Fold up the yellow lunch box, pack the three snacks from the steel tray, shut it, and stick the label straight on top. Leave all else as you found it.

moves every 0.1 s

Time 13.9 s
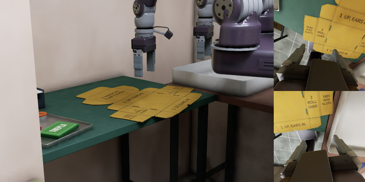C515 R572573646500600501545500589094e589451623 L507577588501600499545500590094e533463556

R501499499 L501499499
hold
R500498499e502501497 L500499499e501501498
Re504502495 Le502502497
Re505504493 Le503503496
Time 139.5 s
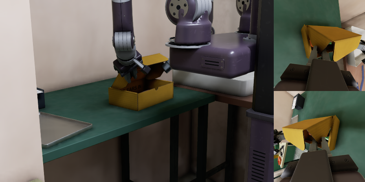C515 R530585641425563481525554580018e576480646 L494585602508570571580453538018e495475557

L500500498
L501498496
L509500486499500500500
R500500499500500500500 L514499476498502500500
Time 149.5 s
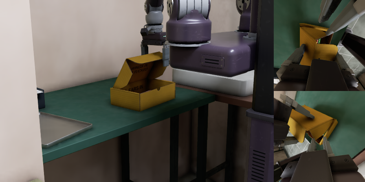C515 R534578648451578462497543590026e576469644 L519579633503600497576496435094e526469589

R502489491480531492500
R502490493482529493500
R502494495489518496500
hold
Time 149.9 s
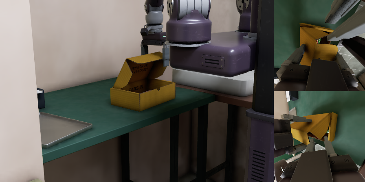C515 R535574645443574464535562570034e579467643 L519579633503600497576496435094e526469589

R500499498499500500500
hold
hold
R496505495500500500497
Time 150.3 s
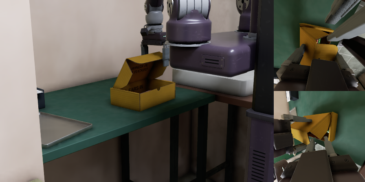C515 R535574645443574463535562570034e579467644 L519579633503600497576496435094e526469589

R491511492500500500497
R490512491
R492509493
R495504495
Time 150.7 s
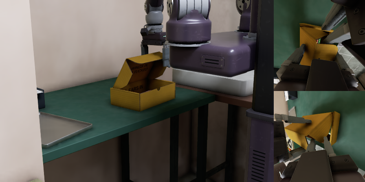C515 R531579643443573463535562570031e575471644 L519579633503600497576496435094e526469589

R497500495501500500497
R498498495
R498497496500500500497
hold
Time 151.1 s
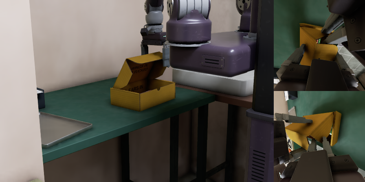C515 R530579641443574463535562570025e574470643 L519578633503600497576496435094e526469589

R499498498500500500497
hold
R500499499500500500497
hold
